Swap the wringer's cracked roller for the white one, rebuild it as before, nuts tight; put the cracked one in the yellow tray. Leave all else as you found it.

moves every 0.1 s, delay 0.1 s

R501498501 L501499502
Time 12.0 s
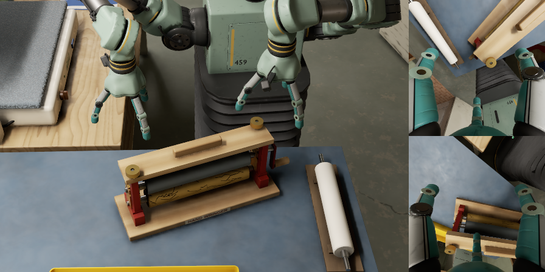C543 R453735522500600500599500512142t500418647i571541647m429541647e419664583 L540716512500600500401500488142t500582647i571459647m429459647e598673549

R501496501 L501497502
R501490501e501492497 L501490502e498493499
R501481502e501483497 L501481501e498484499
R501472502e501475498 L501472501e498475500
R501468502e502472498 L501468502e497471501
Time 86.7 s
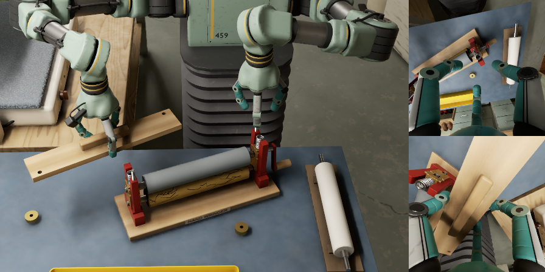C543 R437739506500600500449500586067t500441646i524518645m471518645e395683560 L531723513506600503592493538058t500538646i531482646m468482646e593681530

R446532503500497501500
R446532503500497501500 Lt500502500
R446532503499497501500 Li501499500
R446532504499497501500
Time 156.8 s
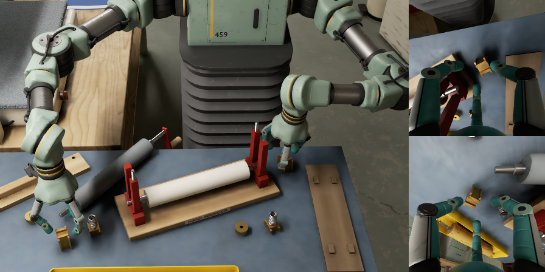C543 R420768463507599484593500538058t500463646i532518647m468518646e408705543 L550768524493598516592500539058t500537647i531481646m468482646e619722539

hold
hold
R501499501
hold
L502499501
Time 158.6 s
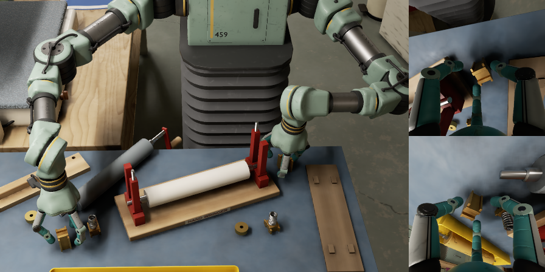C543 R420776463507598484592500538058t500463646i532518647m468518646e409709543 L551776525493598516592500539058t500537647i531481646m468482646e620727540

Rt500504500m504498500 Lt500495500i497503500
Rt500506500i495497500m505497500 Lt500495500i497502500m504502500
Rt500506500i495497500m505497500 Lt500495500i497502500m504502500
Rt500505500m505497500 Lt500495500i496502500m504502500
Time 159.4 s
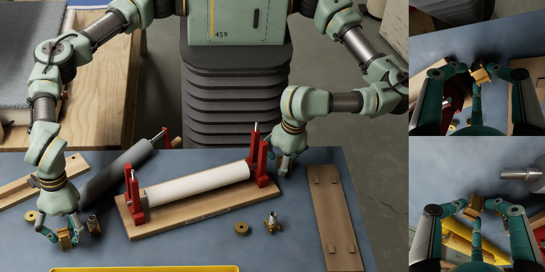C543 R420776463507598484592500538037t500470646i521512647m478513647e409709543 L551776524493598516592500539040t500529646i525486646m477486646e620727540

Ri495497500m505497500 Li497502500m504502500
Ri499500500m505497500 Lt500501500i497502500m504503500
Rm506497500 Li497502500m504503500
Rm506496499 Li496502501m499500500
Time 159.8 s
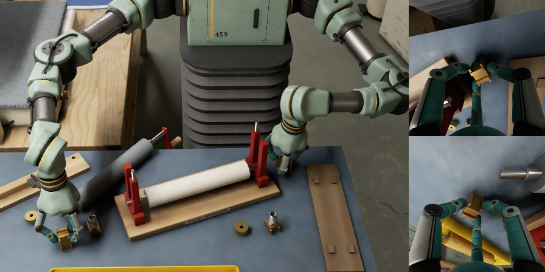C543 R420776463507598484592500538030t500470647i517510647m483510647e409709543 L551776524493598516592500539036t500530646i521488646m481488647e620727540

Rt500503499i497498499m503498498 Lt500501501
Rt500506498i493495497m505496496 Li496502500
Rt500510497i489493495m508494495 Lt500498499i497502498m505503498
Rt500511497i490493495m509493495 Lt500493498i493505496m511506496
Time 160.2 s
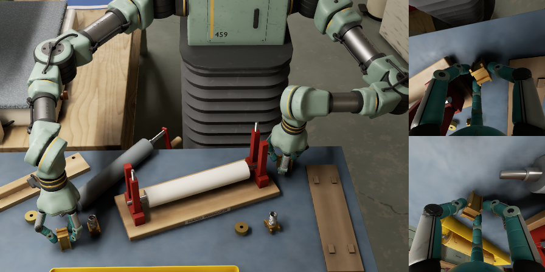C543 R420776463507598484592500538026t500470647i516510646m487508646e409709543 L551776524493598516592500539034t500531647i518489647m480489647e620727540

Ri493494497m507493496 Lt500490497i490506494m514508494
Ri497495498m505493497 Lm510506496
Ri495495497m506494496 Lt500491497i494505497m505506497
Li498505499m502506499
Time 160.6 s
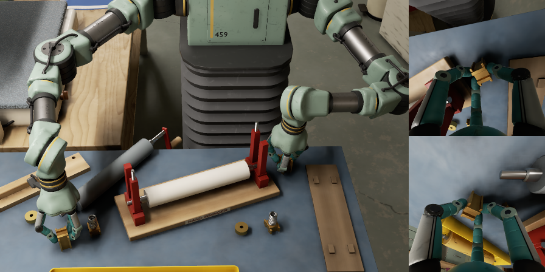C543 R420776463507598484592500538019t500471647i510508645m492508645e409709543 L551776524493598516592500539021t500529646i511491643m490491644e620727540

Li500505499m501506499
Lm501507499
Rm503493497
Li500506499m501507498
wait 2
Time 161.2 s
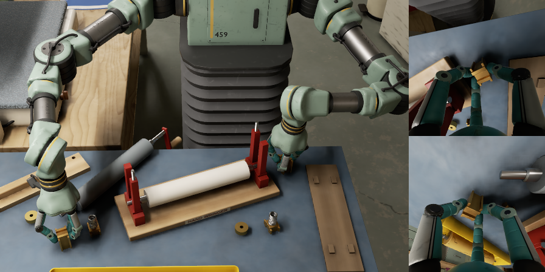C543 R420776463507598484592500538018t500471647i508508644m493508644e409709543 L551776524493598516592500539021t500529646i511492644m490492644e620727540

R502497501i497494497 Li500506499m500508498
R503497501
hold
Li501506499m499508499
hold
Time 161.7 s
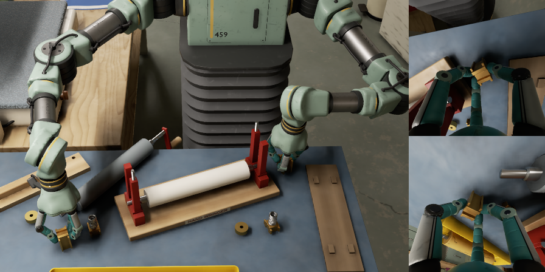C543 R420776463507598484592500538018t500471647i508508644m493508644e409709543 L551776524493598516592500539021t500529646i511492644m490492644e620727540

hold
R502487502t500510496i498494498m502492497 L501489501
R504476503 L500477501
R512463507 L497460499
R521455513 L493448498
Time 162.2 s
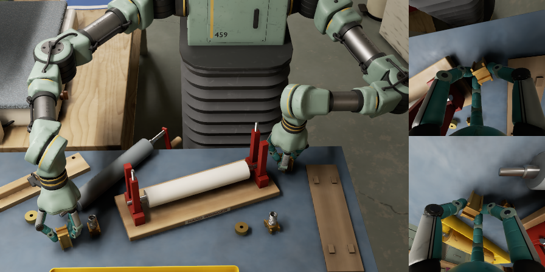C543 R420773463507598484592500538018t500471647i508507644m493507644e409708543 L551774524493598516592500539021t500530646i511493644m489493645e620726540

R531450518500501501500 L490439496
R535447521 L489435495
R538448522500501501500 L488433494
R539447522500500501500 L487433493
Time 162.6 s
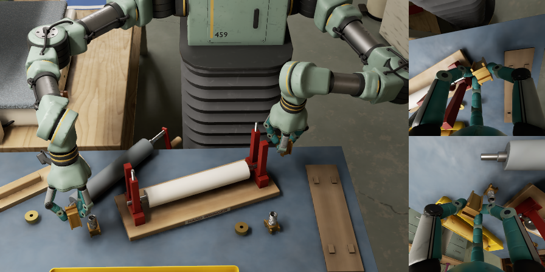C543 R429758467506598483593501537018t500470647i508507644m493507644e406699546 L548755523493599516592500539021t500530646i511493644m489493645e617713536

R540448522500500501500 L483435491
R539447521 L478439489
R539447522500501501500t500511496i499494498 L471450485500501500500
R539448522 L467464483
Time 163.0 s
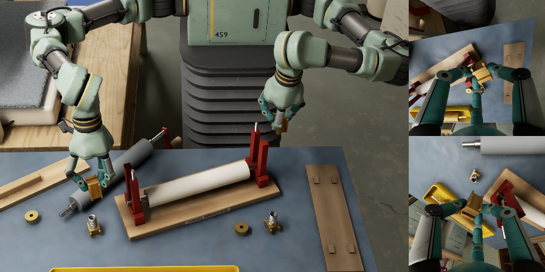C543 R442740474505598483593502537018t500470647i508507644m493507644e406690547 L542733519493598516592500539021t500530646i511493644m489493645e609697532

R540456523500501501500 L472487486
R539469522500500501500 L481507490
R532490517 L492521496
R522508511m501493498 L498524499500500500500
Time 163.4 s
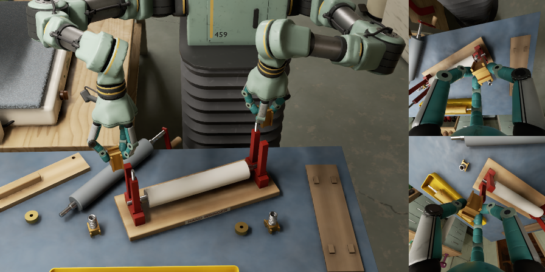C543 R455725482503598483593503536018t500470647i509507644m493507644e409681546 L532726514494598516592500539021t500530646i511493644m489493645e598690529

R511521506 L501516501
R504523503
R500515502
R500506502
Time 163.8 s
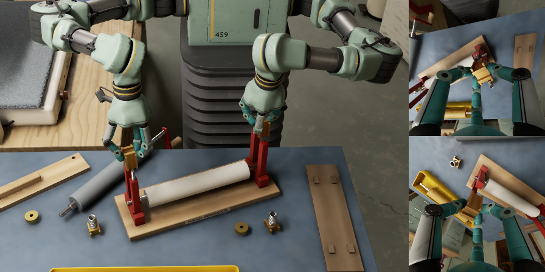C543 R460730484503598483593504536018t500470647i509507644m493507644e410683545 L531733513494598517592499538021t500530646i511493644m489493645e597694529

hold
hold
Ri500495499m501492498
Li502505500
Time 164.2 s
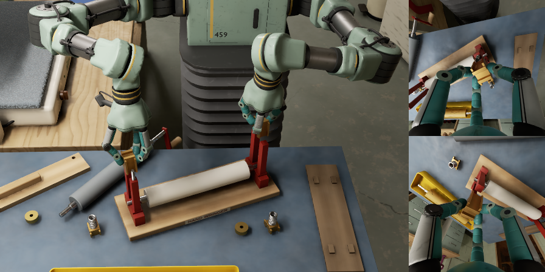C543 R460732484503598483593503536018t500470647i509507644m493507644e410685545 L531732513494598516592499538021t500530646i511493644m489493645e598694529

hold
hold
R500499502
hold
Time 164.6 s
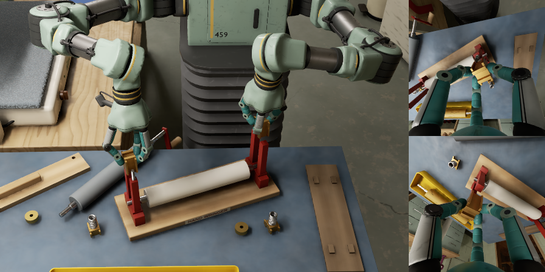C543 R460733484503598483593503536018t500470647i509507644m492507644e410685545 L531733513494598516592499539022t500530646i512493645m489493645e598694529

hold
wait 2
R502499501499500501500
R502501501 L501499501
R502503501 L501501501500501501500
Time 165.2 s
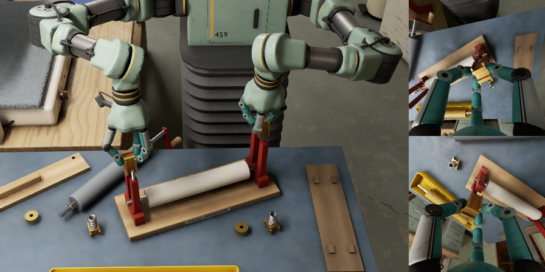C543 R460733484503598483593503536018t500470647i509507644m492507644e409685545 L531732513494598516592499538022t500530646i512493645m489493645e598694529

R501504501 L501503501
R501504501 L501505502500501502500
R501503501 L501505502
R501503502 L501506502
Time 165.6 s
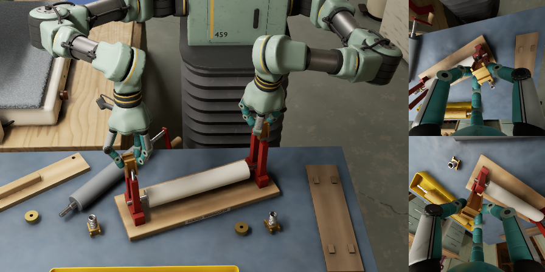C543 R460735484502598482593504536018t500470647i509507644m492507644e409686545 L531734513493598517593500538022t500530646i512493645m489493645e598696529

R501503502 L501505502
R501504502 L501505502
R501503502t500512496i501494499m500492498 L501505501
R501502502
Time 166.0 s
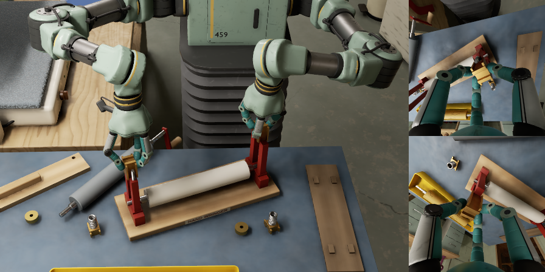C543 R460737484503598482593504536018t500470647i509507644m492507644e409687545 L531736513492598517593501538022t500530646i512493645m489493645e599698528

hold
hold
hold
hold
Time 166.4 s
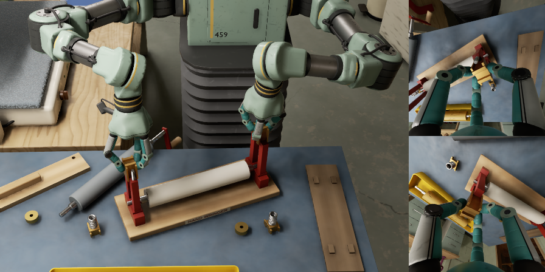C543 R460738484503598482593504536018t500470647i509507644m492507644e409688545 L531737513492598517593501538022t500530646i512493645m489493645e599699528

hold
L501498502
L501498503
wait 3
R501507501 L502508501i500506499m499507499
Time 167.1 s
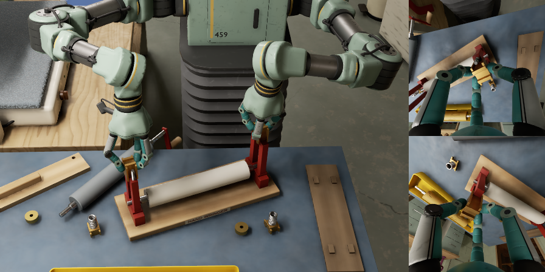C543 R460738484503598482593504536018t500470647i509507644m492507644e409688545 L531737513492598517593501537022t500530646i512493645m489493645e599699528

R501517501500499501500 L502518501
R501529501 L502529501
R502533501 L501533501499501500500
R502536502 L501536501
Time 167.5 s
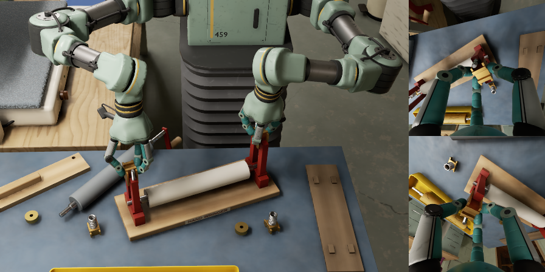C543 R460743484502598482593505537018t500470647i509507644m492507644e409691544 L531743513492598517593501538022t500530646i512493645m489493645e599702528

R501535502 L501535502
R501531502 L501531502e500527502
R501524502 L501525502
R501517502 L501518502
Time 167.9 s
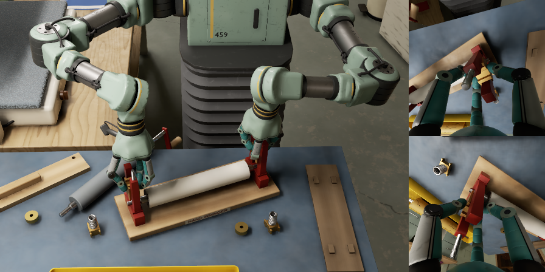C543 R460756484502598483593505537018t500470647i509507644m492507644e408698544 L531755513492598516593501537022t500530646i512493645m489493645e600711529

R501512501500500500500 L501512502
R501506502 L501506501
L501502501
hold
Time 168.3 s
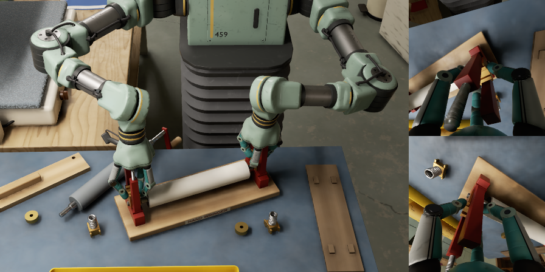C543 R460761484502598482593505537018t500470647i509507644m492507644e408701544 L531761513492598516593501537022t500530646i512493645m489493645e600716530

hold
L501498501
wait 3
R501500501t500510496i500496499m501496499 L501499501t500491497i500503499m500504499
Rt500504499i500498500m500497500 Lt500496499i500502500m500502500
Rt500499500i501500500m499500500 Lt500501500i501500500m499500500
Rt500498500i502501500m498501500 Lt500502500i502499500m498499500
Rt500497500i503501500m497501500 Lt500503500i503499500m497499500
Rt500496500i505502500m496502500 Lt500504500i504498500m496498500
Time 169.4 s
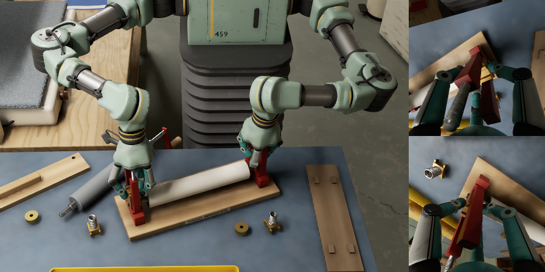C543 R460761484502598482593505537021t500468647i510508644m492508644e408701544 L531761513492598516593501537025t500532647i512492645m488492645e600716529

Rt500491500i518509502m482509502 Lt500508500i515492501m485492501
Rt500495500m481509502 Lt500505500m484492501
Rt500499500i514507502 Lt500501500i512494502
Rt500505500 Lt500496500i506497501
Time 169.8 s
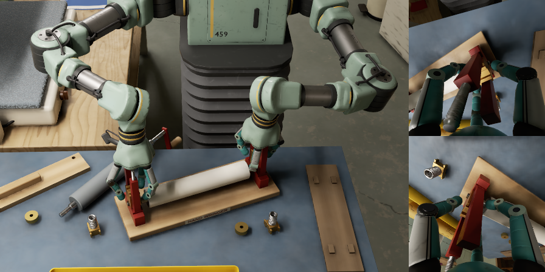C543 R460761484502598482593505537048t500461647i524515646m476515646e408701544 L531761513492598516593501537048t500539647i525485646m475486646e600716529

Rm497501500 Lt500495500i503499501
R501490501 L501491501i502499500m499499500
R501479501i501500500m499500500 L501481502
R501461501 L501464501
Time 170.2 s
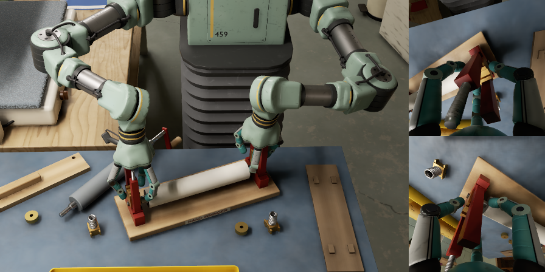C543 R460760484502598482593505537051t500466647i528517646m471517646e408701544 L531760513492598516593501537051t500534647i529483647m471483646e600716529

R501447501 L501451502
R501436502 L501440502
R501432503500499500500t500498499i502501500m498501500 L501436501t500503500i502499500m497499500
R498441508501489501500t500490499i510505500m491505500 L503444490499500499500i503499500m497498500
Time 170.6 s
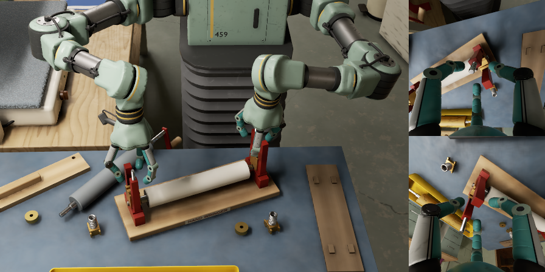C543 R460743484502598482593505537052t500466647i529517646m471517646e408693544 L531743513492598516593501537052t500534647i529483646m471483646e599706529

R493455515502475501500t500482499i517510500m484509500 L506459475497500497500
R487475524503460503500t500477500i520512500m480511500 L508488462496500495500
R483490529503449503500i515509500 L509514455495500495500
R482499533504443504500t500491500m491505500 L509536455495500495500
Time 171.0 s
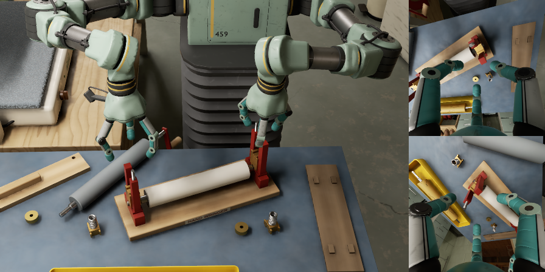C543 R457729489505599486577505564090t500446647i546527647m455526647e407683548 L533732504496599513593499537058t500537647i532482646m468481646e596691529

R482502534504440504500 L509546457495499496500
R483503534504440504500 L509551460495499496500
R483504534504440504500 L509552462495500496500
R484515533503443504500 L508550464495500496500
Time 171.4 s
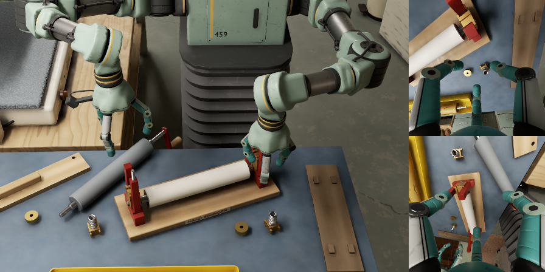C543 R451730501508600495517504598102t500441646i551530646m449529647e400681555 L536748489501600508593496538058t500537647i532482646m468481646e592696527

R485529531502448504500 L507546467496500496500
R486545528500454504500 L506538473496500497500
R488555524500459504500 L505529480497500497500
R490559522499463503500 L504517489
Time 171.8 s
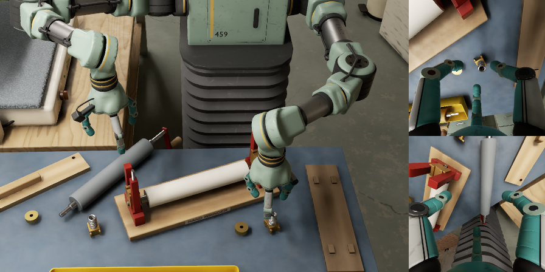C543 R445741511504600500457502590102t500441646i551530646m449529647e394684561 L538763477505600504592493537058t500537647i532482646m468481646e585705526

R492557520499466503500
R493547517499472502500
R495536514499479502500 L501498501
R497521509499488501500
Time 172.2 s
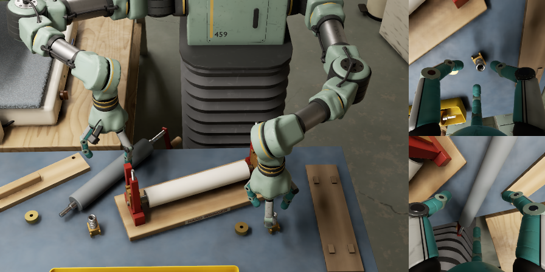C543 R441760517501600500426500567102t500441646i551530646m449529647e390692565 L539767475507600503592492538058t500537647i532482646m468481646e583707526

R499510505500494500500
hold
hold
hold
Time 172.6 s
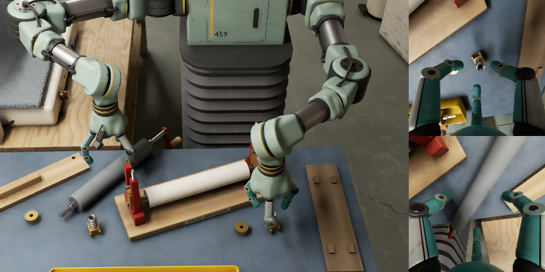C543 R441764519500600500421500561102t500441646i551530646m449529647e389695566 L539767475507600503592493538058t500537647i532482646m468481646e583707526

R501506501
R501516500t500503500i499499500e503503495
R501527500499500501500i498499500m502499500e504510492
R501532499t500502500e504511492
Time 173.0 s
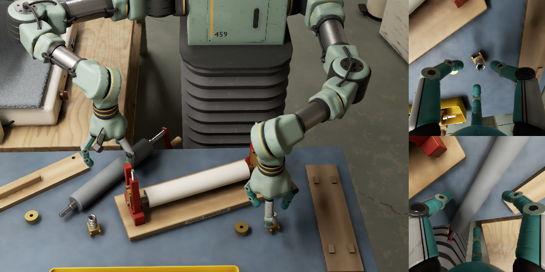C543 R441768518500600500421500561101t500442646i551529646m449529647e389696566 L539766475507600503592493538058t500537647i532482646m468481646e583707526

R502529500e503514493
R501525501
R501514502
hold
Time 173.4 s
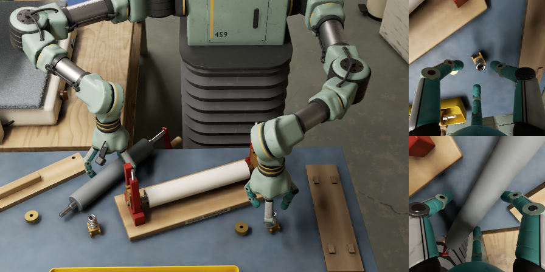C543 R441778518500600500421500561098t500443646i549529646m451529647e390700564 L539767475507600503592493538058t500537647i532482646m468481646e583707526

hold
Rt500503500i496498500m503498500
Ri496497500m504498500
Rt500503500i496497500m504498500
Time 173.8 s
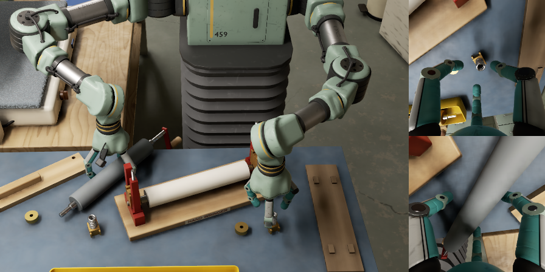C543 R441779518500600500421500561095t500444646i548528646m452528647e390701564 L539766475507600503592493538058t500537647i532482646m468481646e583707526

Rt500503500i496497500m504498500
Ri495497500m504497500 L501499502
Rt500502500m504497500
Rt500505500i501500500m504497500
Ri501501500m504497500
Rt500505500m504497500
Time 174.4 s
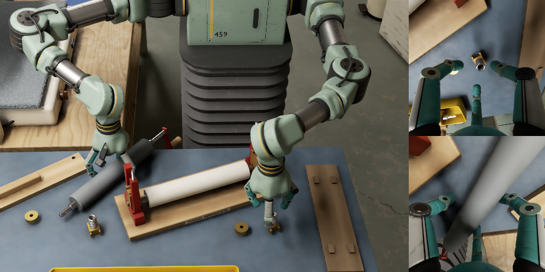C543 R441779518500600500421500561085t500449646i543525647m457525647e390701564 L539767475507600503592493538058t500537647i532482646m468481646e583707526

Rt500505500m504497500
Rt500505500
Rt500505500m504497500
Rt500505500
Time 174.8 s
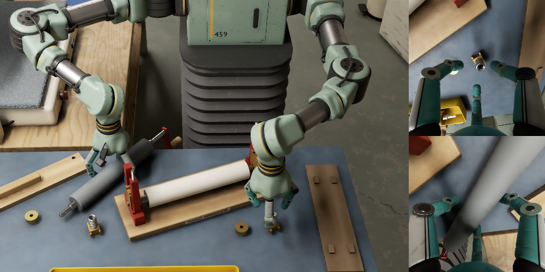C543 R441779518500600500421500561080t500456646i544526646m458525647e390701564 L539767475507600503592493538058t500537647i532482646m468481646e583707526

Rt500505500
Rt500505500m504497500
Rt500505500m500499499
Rt500505500
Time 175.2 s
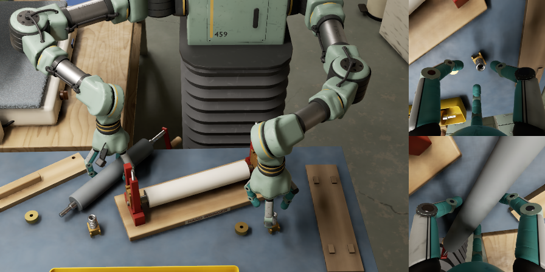C543 R441779518500600500421500561076t500462647i544526646m459525647e390701564 L539767475507600503592493538058t500537647i532482646m468481646e583707526

Rt500505500m499499500
Rt500505500
Rt500503499i495496500m505496500
Rt500509497i486491498m514490497
Rt500515495i478486496m522485495
Rt500517494
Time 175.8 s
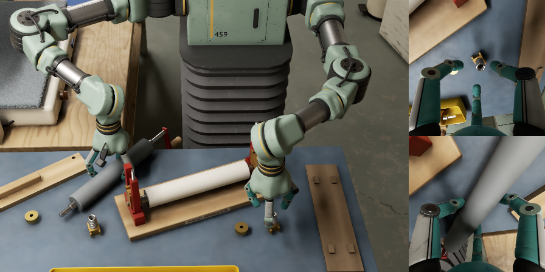C543 R441779518500600500421500561071t500466646i541525646m460525647e390701564 L539767475507600503592493538058t500537647i532482646m468481646e583707526

Rt500521493i484486496m518485495
Rt500522493i489486497m513485496
Rt500520494m512484496
Ri490485497m511483496
Ri491484496m510482496
R502497500
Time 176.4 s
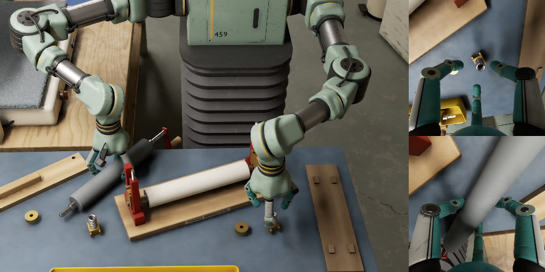C543 R441779518500600500421500561060t500466647i533523646m468524646e390701564 L539767475507600503592493538058t500537647i532482646m468481646e583707526

R502490500i492483496m509481495
R502480500
R505466499
R509454499500501500500t500522492i493484496m508483496
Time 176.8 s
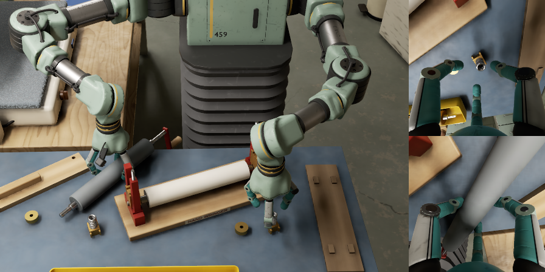C543 R441778518499600500421500561060t500464648i533521646m468521646e390700563 L539767475507600503592493538058t500537647i532482646m468481646e583707526

R518443497500504500500i485489495m516488495
R526439494500507500500
R532438491499508500500
R534440490500509500500
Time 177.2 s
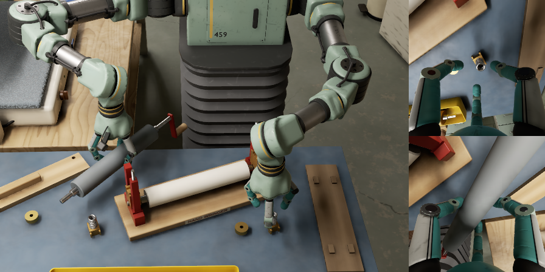C543 R445761517500600500423500564057t500465647i530522646m470522646e392693562 L539766475507600503592493538058t500537647i532482646m468481646e583707526

R535441491500509500500t500521493i492488496m511484495
R534441491500509500500
R536443491500509500500e530468479
R539445490500510499500e533468479
